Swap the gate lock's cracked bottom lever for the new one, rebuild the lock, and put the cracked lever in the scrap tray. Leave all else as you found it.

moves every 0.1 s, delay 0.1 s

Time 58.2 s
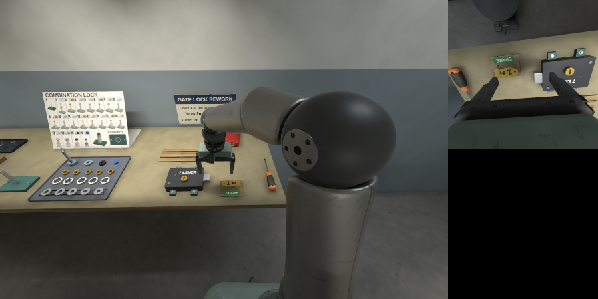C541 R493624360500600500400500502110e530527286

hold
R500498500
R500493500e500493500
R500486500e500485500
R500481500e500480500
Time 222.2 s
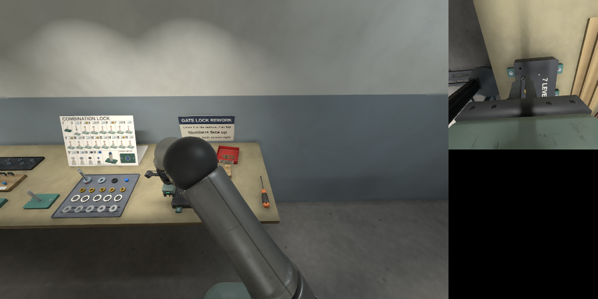C541 R444672362500600500498500600008e485556305

hold
hold
hold
R499507500
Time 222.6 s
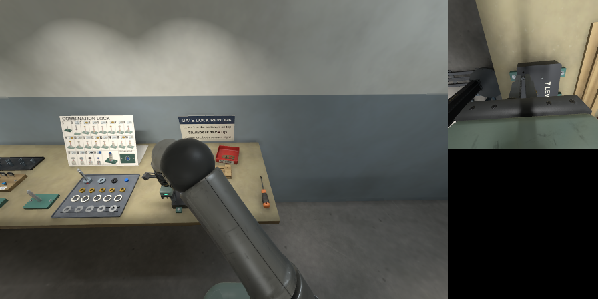C541 R442672362500600500498500600008e484557305

R498513500
R499512500
R500508500
R500506501
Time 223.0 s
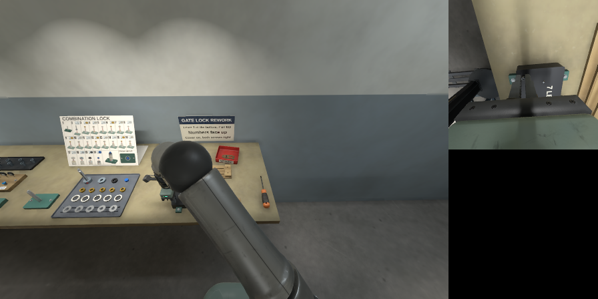C541 R442677362500600500498500600008e483559306

R500505501
hold
R500501500
hold
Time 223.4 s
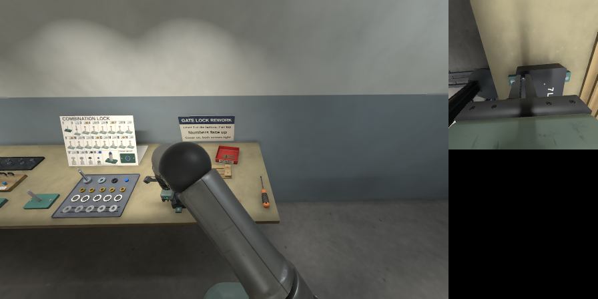C541 R442678362500600500498500600008e482560307

hold
R500500501501500500514
hold
hold
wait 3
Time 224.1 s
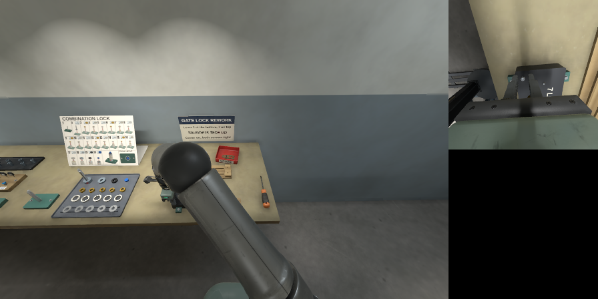C541 R442678362500600501498499600022e482560306

R500496499
R500487499
R511481505500501500503
R530481513500503500500
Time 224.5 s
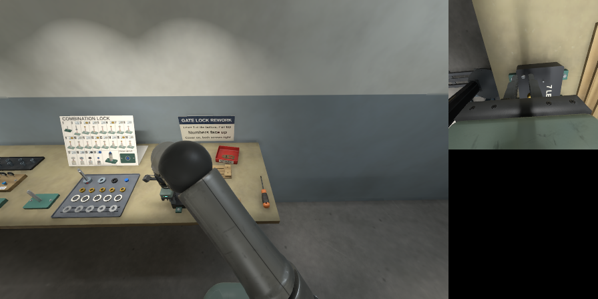C541 R443674362500600501499499600022e483558305

R547487520499506501504
R557494523499507501500
R560499525500507500505
R560500526500507499500
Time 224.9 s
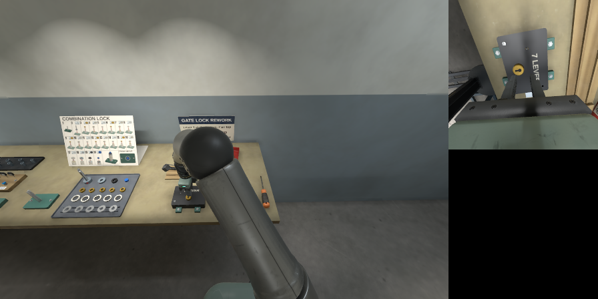C541 R467670372499600500509500600034e496552310

R560500526500507500504
R561501525500507500500
R556505523500507500500
R546514519500506500500
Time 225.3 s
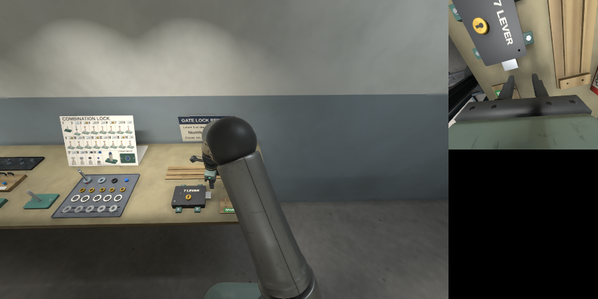C541 R491670382499600500518500598038e504551315

R533522514
R519526508500502499500
R508521504500501499503
R503510501
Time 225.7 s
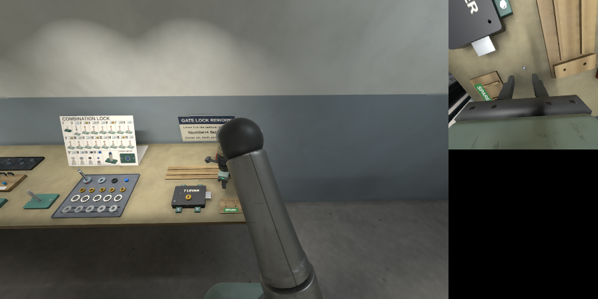C541 R503680387500600500523500597038e510556322

hold
hold
R499500500
hold
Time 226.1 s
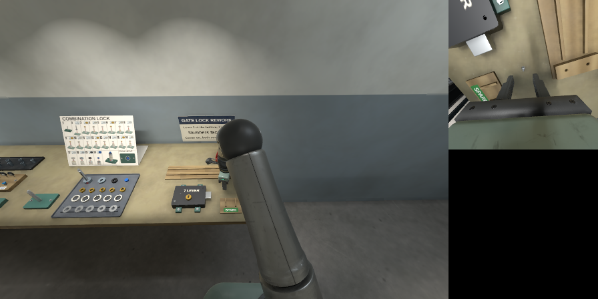C541 R503681387500600500523500597041e510558324

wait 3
R494503502500502500496
R489506504500503501500
R487506504500503500496
R489505503500502500500
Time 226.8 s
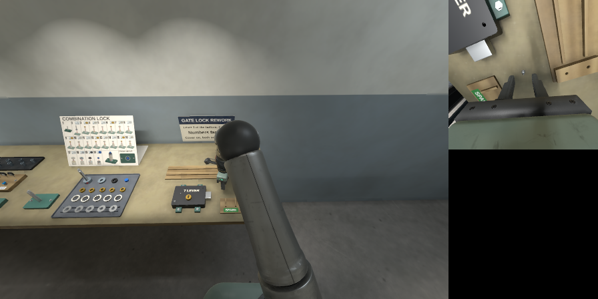C541 R500683388500600500526500597033e507560325

R493503501500501500496
R498502501
R500504501500500500496
R500508500
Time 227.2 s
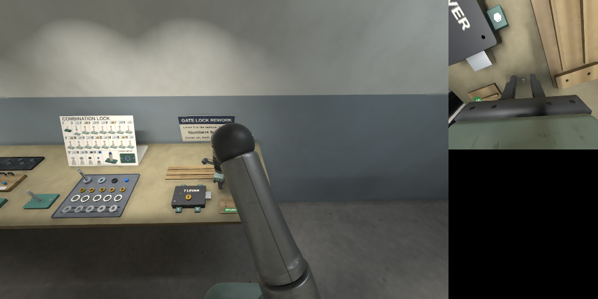C541 R498684389500600500527500596029e506561325

R500508500500500500496
R500506500
R500503500500500500496
hold
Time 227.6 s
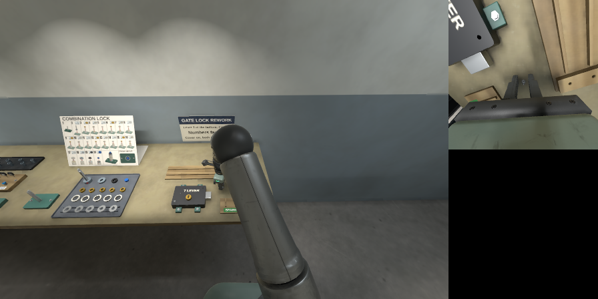C541 R498687389500600500527500596021e506563326

R500500500500500500496
hold
R500500500500500500497
hold
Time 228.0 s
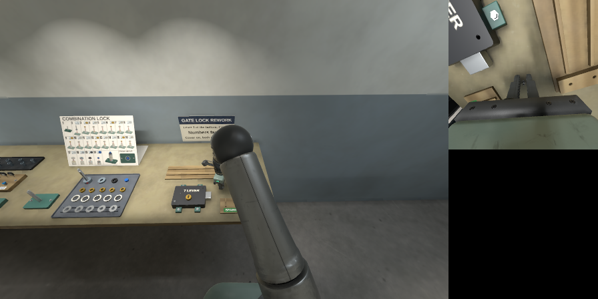C541 R498687389500600500527500596013e506563327

R500500500500500500497
hold
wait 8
R500499500
R500495500
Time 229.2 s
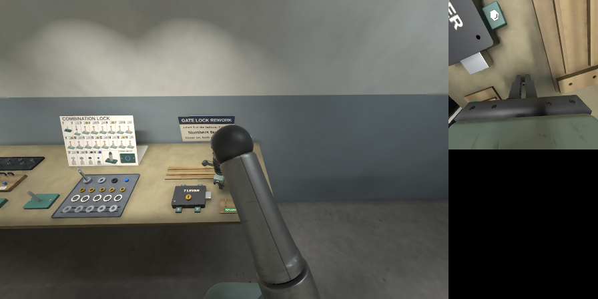C541 R498687389500600500527500596008e506563327

R500491500
R500489500
R500490500
R500494500
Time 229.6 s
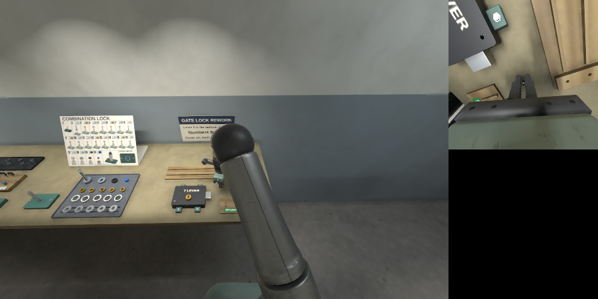C541 R498683389500600500527500596008e506561325

R500498500
hold
hold
R497488499502499504500
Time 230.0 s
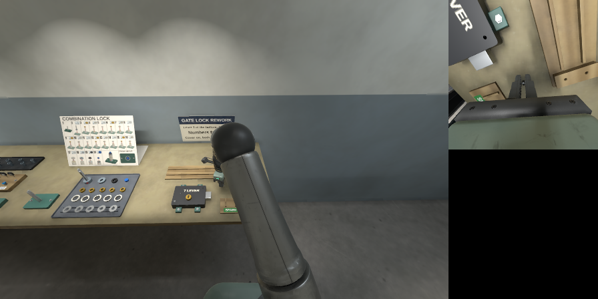C541 R498682389500600500527500596008e506560324

R494476499503497509500
R490470498503495515500
R484473497504494520500
R480481495505493524500
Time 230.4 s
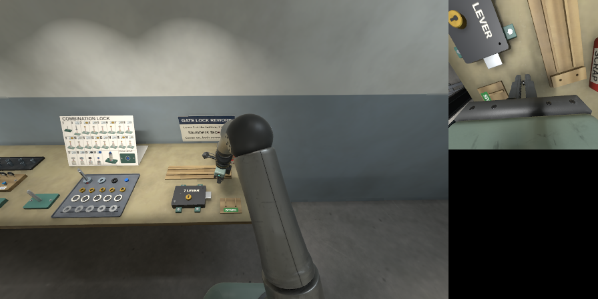C541 R493671388479598505521500598008e519551321

R477489493504492526500e557498508
R476493494503493528500e560508514
R477494494503493528500e559517516
R477494493503493528500
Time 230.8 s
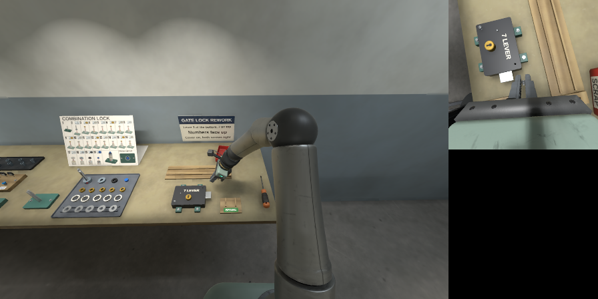C541 R484667385446584506511500599008e537551324

R477493493502493529500
R479495493501494529500
R482499494500495527500
R488507496500496524500
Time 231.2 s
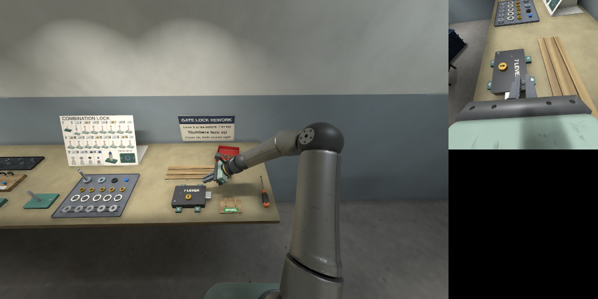C541 R474665382414551501501500600008e565570333

R493514498500498520500
R498515500500500514500
R499513499500500508500
R499511500
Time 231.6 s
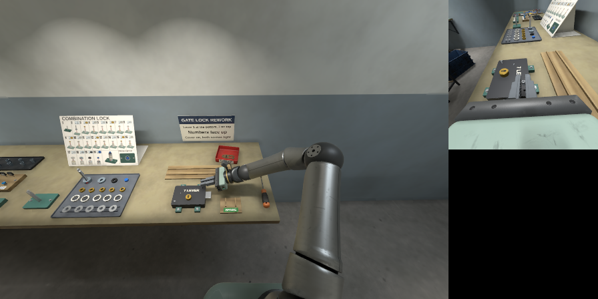C541 R472670381405532499499499600008e574585338

R500510500
R500506499
hold
R500500500
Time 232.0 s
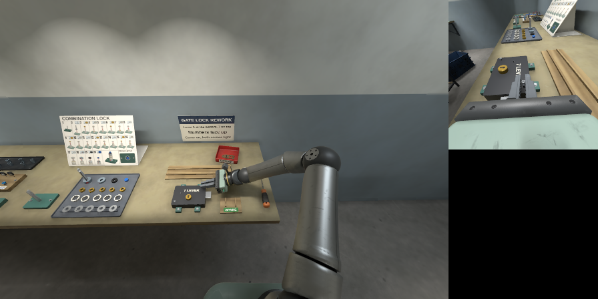C541 R472673381405531499499499600008e575590339

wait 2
R501502500
R502503500
R501503501
R500503501
R500503500
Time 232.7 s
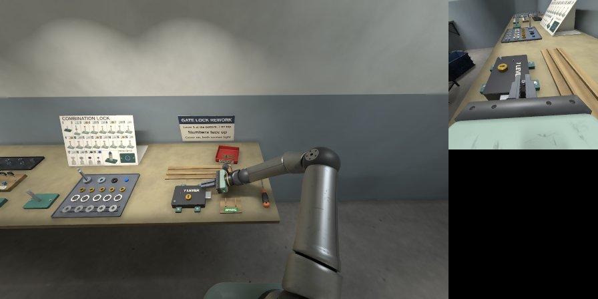C541 R473674382405531499499499600008e575591339

R500503500
R500503500
R500503500
hold
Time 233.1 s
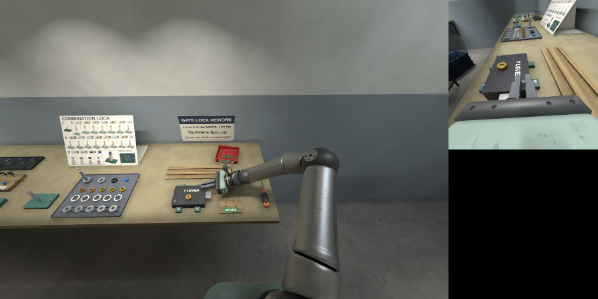C541 R473676381405531499499499600009e575592340

R500501500
hold
hold
R500501500500500500514
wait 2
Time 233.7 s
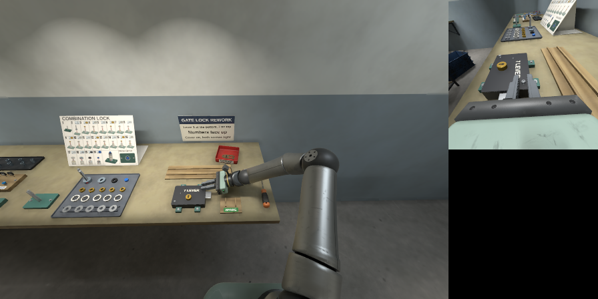C541 R473676382405531499499499600023e575592340

R500500500
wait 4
R500492500
R501484499500499499500
R508475496500494495500
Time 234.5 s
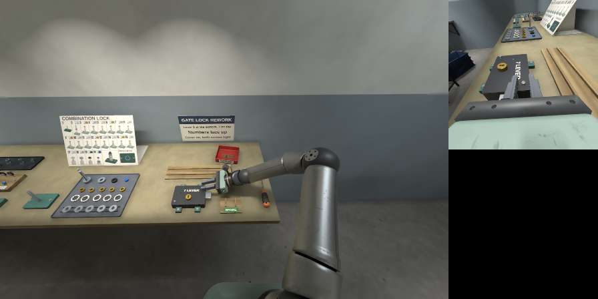C541 R473674381405531499499499600022e575592340

R517471493501489489504
R529471488503482483500
R541477485505476478507
R549489484508473474500
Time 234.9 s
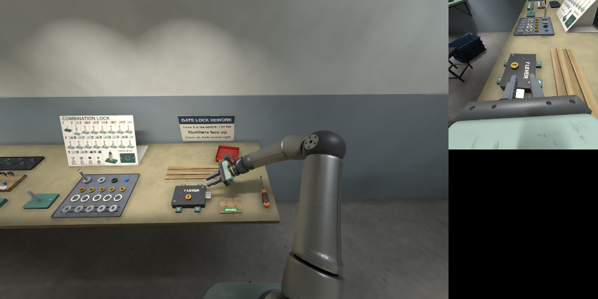C541 R485661377418553478473498596033e564567332

R554500483511472473507
R556504484514471475500
R558505486516471476508
R557505487518471478500
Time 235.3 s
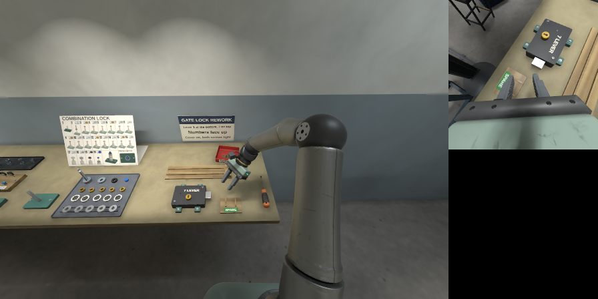C541 R509661370457584466435498576048e553553324

R556504488521471480507
R556504490523471483500e496470468
R555503491525471485507
R554502492526471488500
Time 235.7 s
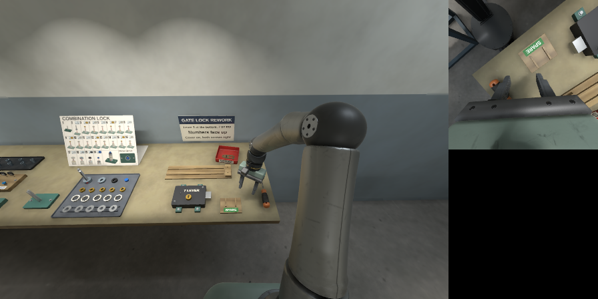C541 R531663365489598483411498546062e551544314

R549501493526472491504
R543500494523476494500
R532499495519481497500
R517499497511489499500
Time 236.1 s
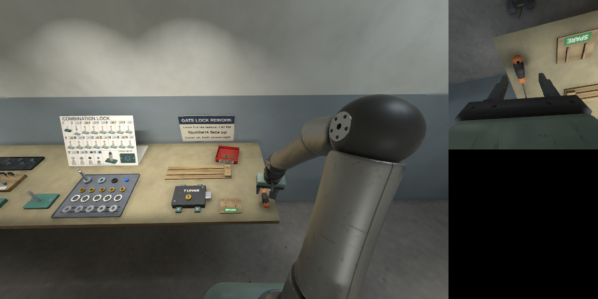C541 R552663362500598522400499505066e555533296

hold
hold
hold
R501510503509501499495
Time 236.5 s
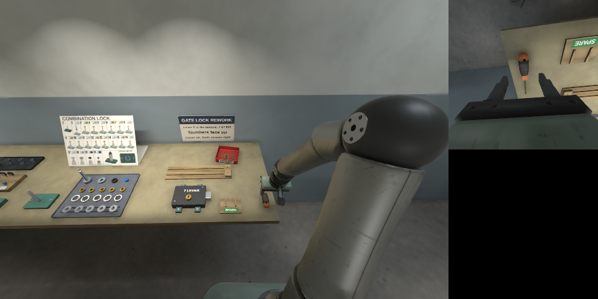C541 R553663362500597525400499502066e556532295

R499520506517501500489
R496525507522501500500e472511527
R498526507524502499500e474520538
R501527505521502498500e484527543
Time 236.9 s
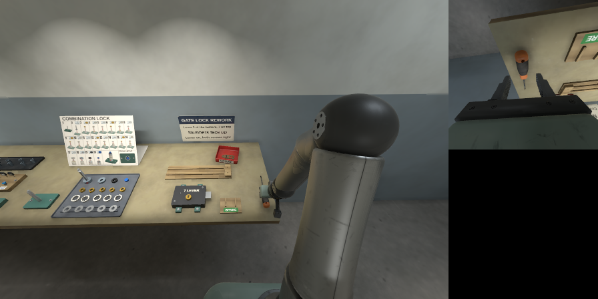C541 R553672365501587549400499503055e548535302

R502530503514501499500e494533545
R501527501507500499500
R499520500503500500497
R500511500
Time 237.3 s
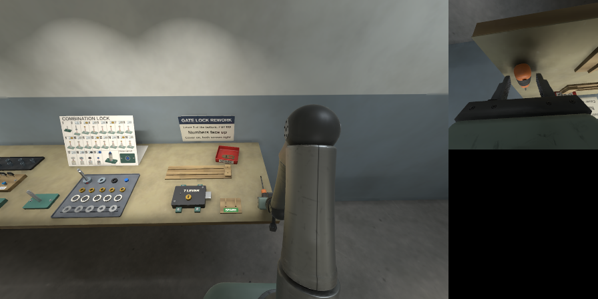C541 R553684366503577564400500504052e545549322

R501504500500500500460
R500500500500500500460
R500500500500500500490
R500500500500500500490
R500500500500500500490
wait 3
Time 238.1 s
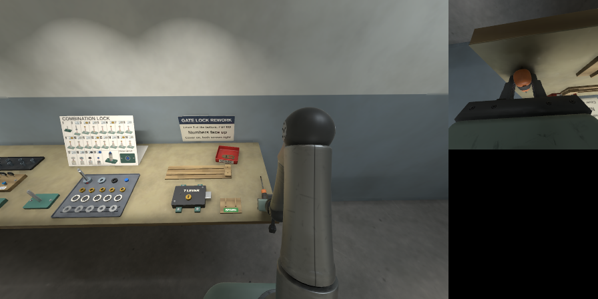C541 R553685366502577564400500504033e545550323

hold
R500484500497499500500
R499469500494497500500
R498470498493496500500
R498479499492495500500
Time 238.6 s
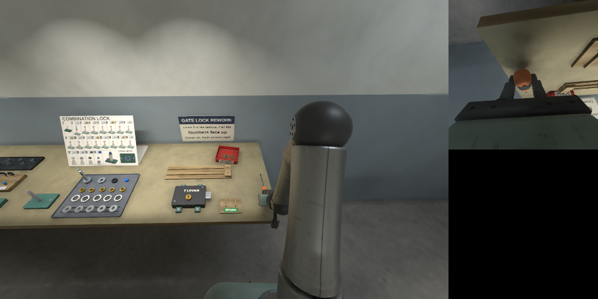C541 R553677366501580560400500501033e545543315

R499482500491495500500
R499482499491495500500
R499482498491495500500
R499483499492495499500
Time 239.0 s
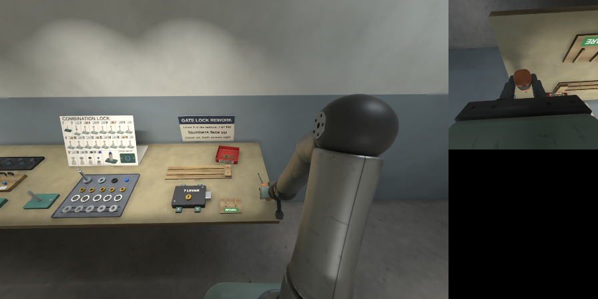C541 R552668365496589546400500493033e551534300

R500484499492495499500
R499484499491493498500
R500484499492491498500
R498485499492490499500
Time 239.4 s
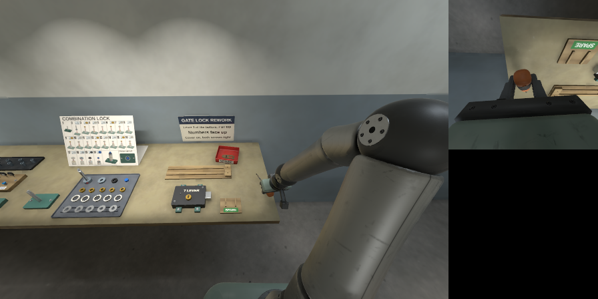C541 R552662364495594535401501484033e560533293

R498485499491490499500
R498485499491489498500
R497483498489484497500
R498479497486474494500
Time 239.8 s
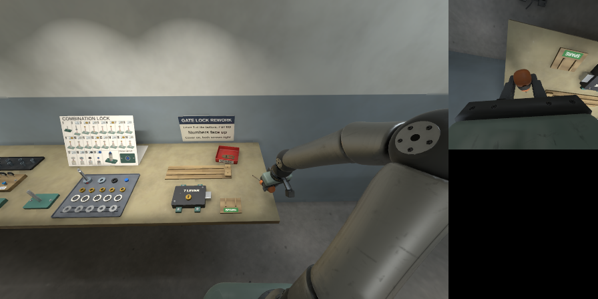C541 R551655364493598520406501467033e570534289

R499477497484465490500
R499477497484462487500
R499478498486463485500
R500481497488463483500
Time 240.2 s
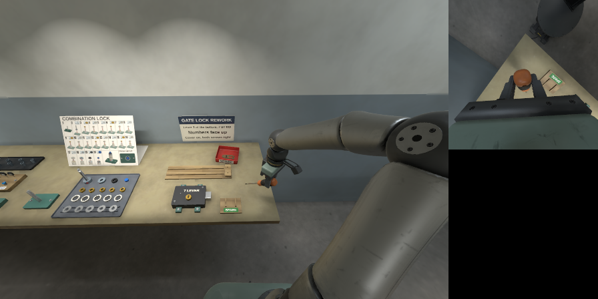C541 R551645362505600496435500424033e573536292

R500485497490463480500
R500487499493464478500
R499490499495466475500
R499495499498470471500
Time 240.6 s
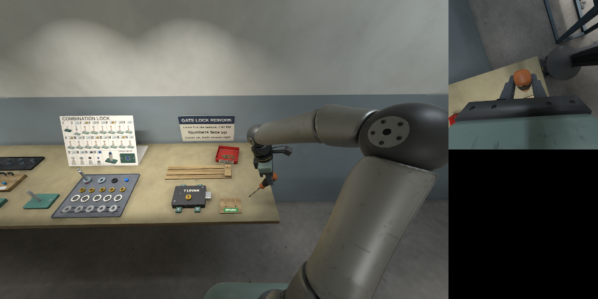C541 R551638362540592495485501401033e565536297

R499503499500476469500e475506521
R498511499503484469500
R498516499504491476500
R498517500502496489500
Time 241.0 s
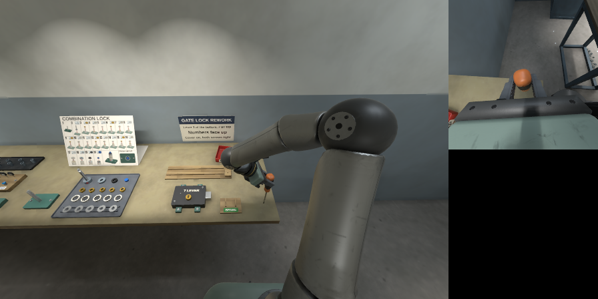C541 R550642361577562515519500402033e552540310

R500515499
R501513499500500500500
R499509500
R500506500
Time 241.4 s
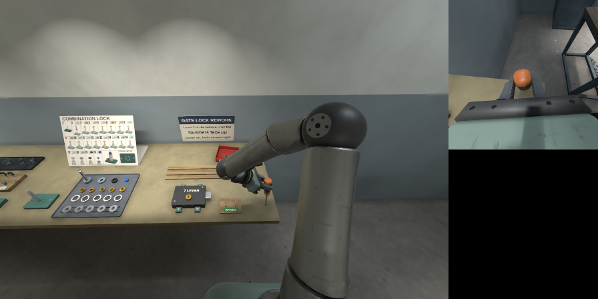C541 R550646361579559516519500402033e551543314

R502507500499500505500
R502507500498500512500
R501508500496500519500e522491481
R500508499495500522500e526490478
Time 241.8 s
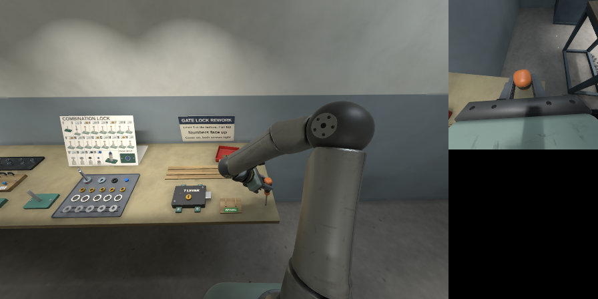C541 R550646361574566515520500402033e552542313

R501508499495500523500
R501508499495500523500
R500508499494501523500
R500508500495501523500
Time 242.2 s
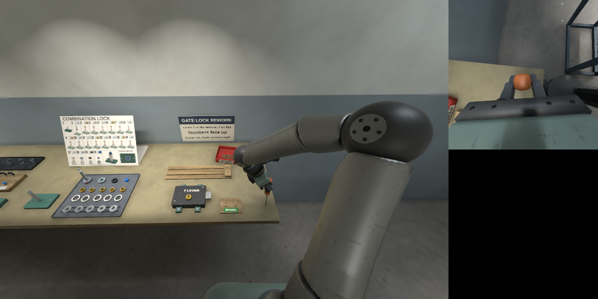C541 R550647361547588509520499402032e564537301

R499508501496500523500
R500508500496500523500e535508487
R499509501496500523500
R499509500496500522500
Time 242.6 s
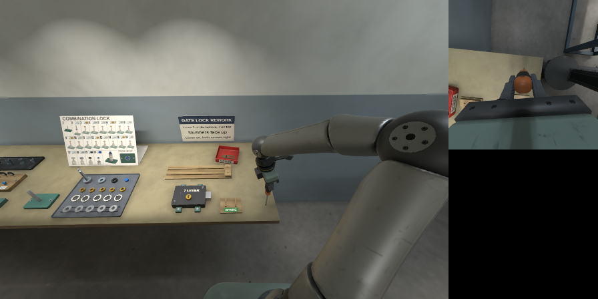C541 R550647361523597504520499402032e572538296

R499508500497500517500
R500508500499501510500
R498501500
R498487500
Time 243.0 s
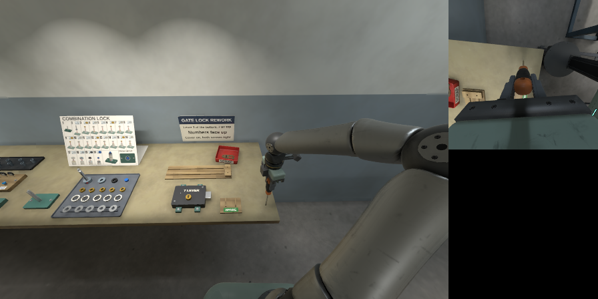C541 R550647361506600501520499402031e582541292

R493473502500501502500
R480468505500503501500
R465476510500506500500
R453487513500508500500e481500522
